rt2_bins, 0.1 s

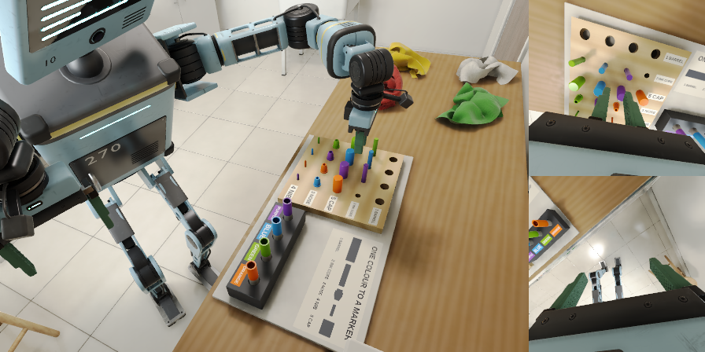R 461 -196 290, 0 0 -100, 0 -100 0, 110. L 531 445 133, 0 0 -100, 41 -91 0, 25. Base. Camera 910 -143 702, -58 42 -70, 66 75 -9

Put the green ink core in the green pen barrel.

0 128 128 128 128 128 128 0 126 145 126 128 128 128 198 128 128 128
